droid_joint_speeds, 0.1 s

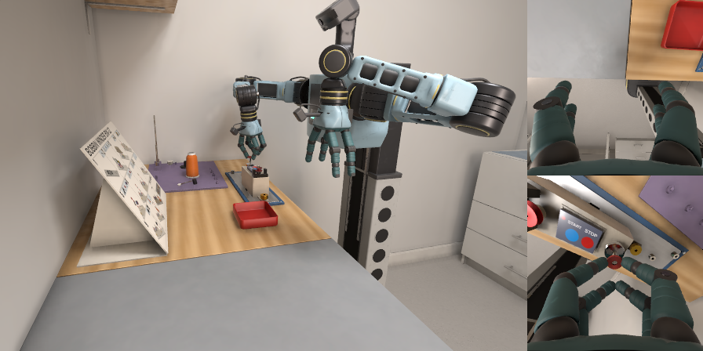R joints 94 50 -94 131 -82 93 -39, 313 -152 126, -15 -8 -98, 49 -87 0, 16, tips 18 -16 130, 19 15 130, -19 7 127, -19 -7 127. L joints 97 103 -75 138 -75 106 -54, 285 361 219, 0 0 -100, 0 -100 0, 112, tips 19 66 131, 19 -66 131, -19 -66 131, -19 66 131. Torso joints 679. Base. Camera 658 1001 406, -30 -91 -29, -95 31 2

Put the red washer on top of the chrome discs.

[-0.01, 0.00, -0.01, 0.00, -0.01, -0.01, 0.00, 0.99, 0.000, 0.000, 0.000, 0.000, 0.000, 0.000, 0.000, 0.000, 0.000, 0.000, 0.000, 0.000, 0.00, 0.00, 0.00, 0.00, 0.00, 0.00, 0.00, 0.00, 0.000, 0.000, 0.000, 0.000, 0.000, 0.000, 0.000, 0.000, 0.000, 0.000, 0.000, 0.000, 0.000, 0.000, 0.000, 0.00]
